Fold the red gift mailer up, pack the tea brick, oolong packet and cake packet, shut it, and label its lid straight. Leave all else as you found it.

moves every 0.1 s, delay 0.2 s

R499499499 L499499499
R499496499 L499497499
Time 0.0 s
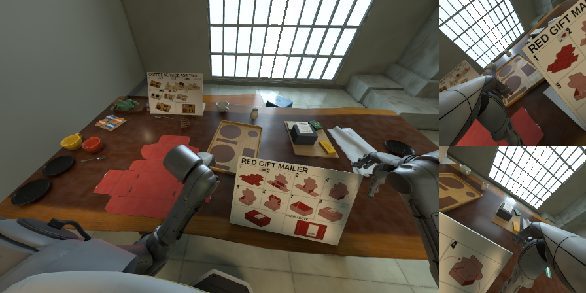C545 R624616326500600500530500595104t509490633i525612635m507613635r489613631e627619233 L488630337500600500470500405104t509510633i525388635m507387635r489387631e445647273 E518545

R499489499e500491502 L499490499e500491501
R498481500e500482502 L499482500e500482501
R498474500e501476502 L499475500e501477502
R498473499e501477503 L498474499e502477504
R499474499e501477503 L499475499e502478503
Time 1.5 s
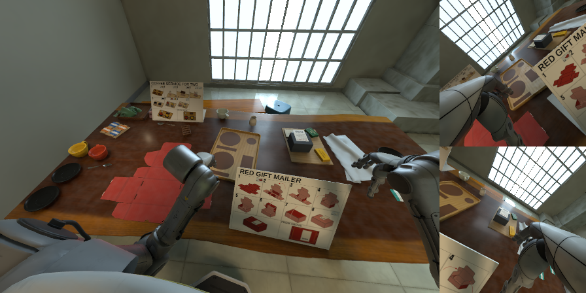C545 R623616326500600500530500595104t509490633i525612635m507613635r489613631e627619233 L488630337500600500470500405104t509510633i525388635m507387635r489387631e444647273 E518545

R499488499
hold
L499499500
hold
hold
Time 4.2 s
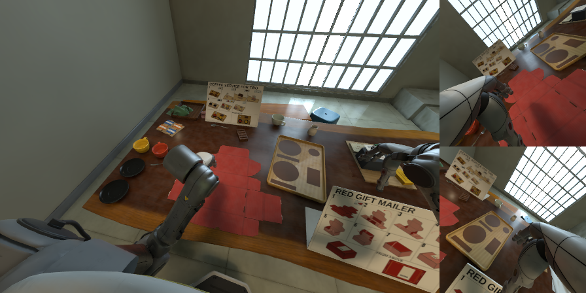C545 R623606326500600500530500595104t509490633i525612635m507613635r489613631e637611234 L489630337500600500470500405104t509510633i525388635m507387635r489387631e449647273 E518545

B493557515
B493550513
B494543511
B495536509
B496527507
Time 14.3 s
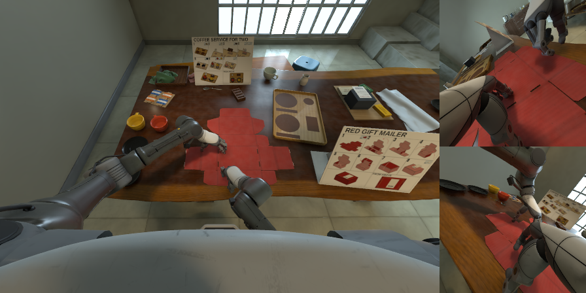C557 R507679315477597505460486591027t515521622i517580623m507547580r489544571e575642217 L492685361503600501400503500104t509510633i525388635m507388635r489387631e412619297 E500557

L500509499m497495501
L500510499
Lt500498500
hold
Lt500497500
Lt501496501
L500510499
L496510499t501495501
L491510499t501496501
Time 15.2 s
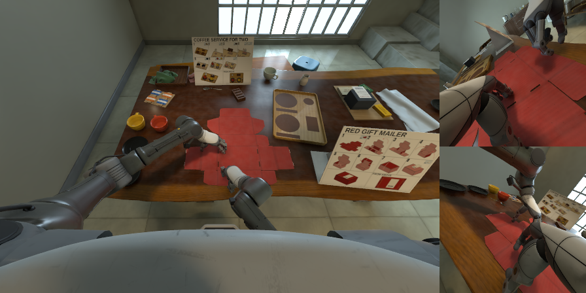C557 R507679315477597505460486591027t515521622i517580623m507547580r489544571e575642217 L491685361503600501400503500104t509510632i525388635m507387635r489387631e412619297 E500557

L484510499m496497501
R500500500 L478510498t500499500
L471511498m498504501
L466510498m499509502
L464510498m500512503
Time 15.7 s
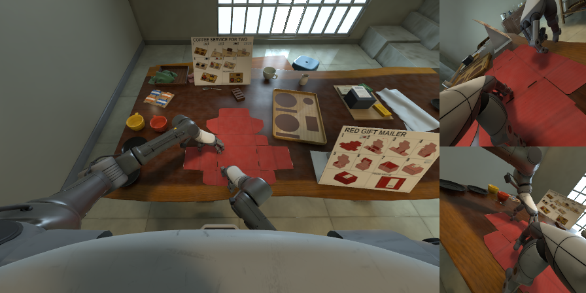C557 R507679315477597505460486591027t515521622i517580623m507547580r489544571e574642217 L485685361500600501400500500104t510502634i525387635m504376634r489387631e408618296 E500557

L465510498t499503500m501514503
L468510497m501513502
L473509497t500502500m502513502
L478509498i500501500m502514502
L483509498m502515502
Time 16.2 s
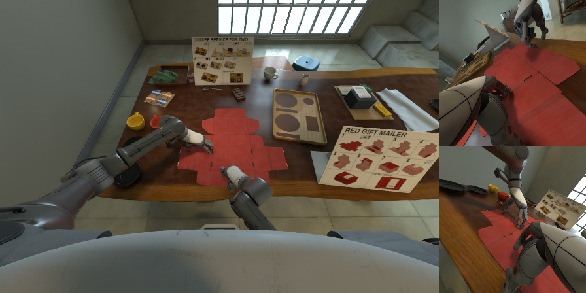C557 R507679315477597505460486591027t515521622i517580623m507547580r489544571e575642217 L470685361500600501400500500104t509506633i525387635m504381635r489387631e400616293 E500557

L488509497m502516502
Lm502516502
Lm502517502
Lm502518502
Lm502519502
hold
Li499501500m502520501
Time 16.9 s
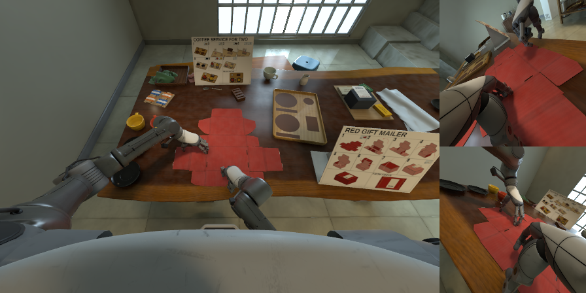C557 R507679315477597505460486591027t515521622i517580623m507547580r489544571e575642217 L466685361501600501400501500104t509508633i525388635m505383635r489387631e396615291 E500557

Lm502521502
Lm502522501
Li498501501
Li498503501m502523502
Li498504501
L495508497i498504501m503524502
L496501497i498505501m503524501
L499494498i498506501m503524501
